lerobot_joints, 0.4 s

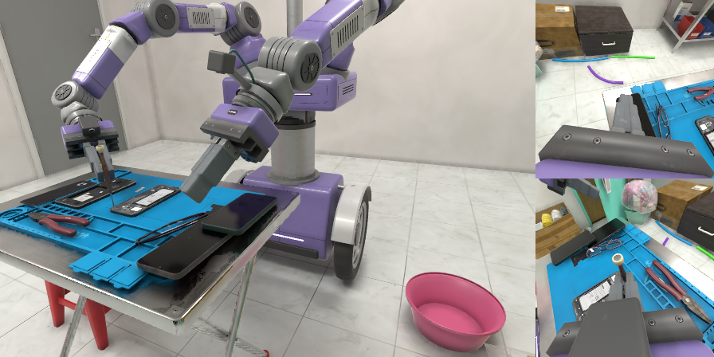R joints 9 80 -21 51 -104 -58 54, 666 -122 81, 39 75 -53, 89 -46 0, 8. L joints 26 77 37 55 125 -14 -13, 753 169 121, 70 -31 -64, -40 -92 0, 0. Torso joints 13. Camera 1045 421 272, -84 -42 -35, -44 90 -4
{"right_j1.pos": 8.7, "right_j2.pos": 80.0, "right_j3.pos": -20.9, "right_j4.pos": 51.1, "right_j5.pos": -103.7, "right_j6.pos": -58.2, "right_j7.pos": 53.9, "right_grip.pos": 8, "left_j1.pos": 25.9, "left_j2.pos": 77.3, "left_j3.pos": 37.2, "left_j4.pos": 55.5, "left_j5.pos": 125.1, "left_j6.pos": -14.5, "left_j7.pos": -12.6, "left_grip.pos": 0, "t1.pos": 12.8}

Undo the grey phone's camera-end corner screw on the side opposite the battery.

{"right_j1.pos": 10.3, "right_j2.pos": 85.2, "right_j3.pos": -23.1, "right_j4.pos": 39.2, "right_j5.pos": -108.1, "right_j6.pos": -64.9, "right_j7.pos": 59.7, "right_grip.pos": 0, "left_j1.pos": 25.9, "left_j2.pos": 77.4, "left_j3.pos": 37.4, "left_j4.pos": 55.3, "left_j5.pos": 125.1, "left_j6.pos": -14.6, "left_j7.pos": -12.7, "left_grip.pos": 0, "t1.pos": 12.7}
